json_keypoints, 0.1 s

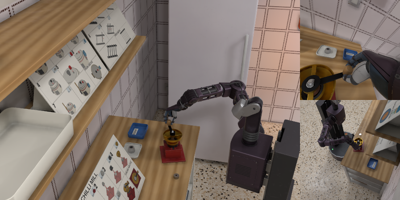R 519 -195 162, 4 31 -95, 99 -14 0, 18, tips 13 23 104, 20 54 105, 5 53 105, -8 34 53, -18 33 48. Base. Camera -122 1212 1281, 40 -75 -53, -89 -46 -3
{"arm": {"points": [514.6, -231.8, 275.7, 500.4, -192.3, 161.6, 538.1, -197.6, 161.5], "thumb": [12.8, 22.8, 104.2], "index": [20.1, 53.9, 105.2], "middle": [5.4, 53.1, 104.7], "ring": [-8.3, 33.5, 53.2], "little": [-17.9, 32.9, 48.4]}, "base": [0.0, 0.0, 0.000]}

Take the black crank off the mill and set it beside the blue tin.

{"arm": {"points": [514.5, -232.2, 279.0, 507.8, -193.7, 164.9, 530.7, -197.0, 164.8], "thumb": [14.6, 39.3, 99.2], "index": [19.0, 44.9, 102.3], "middle": [5.3, 45.1, 101.9], "ring": [-8.3, 33.5, 51.3], "little": [-16.8, 32.9, 47.2]}, "base": [-0.2, 0.0, 0.000]}
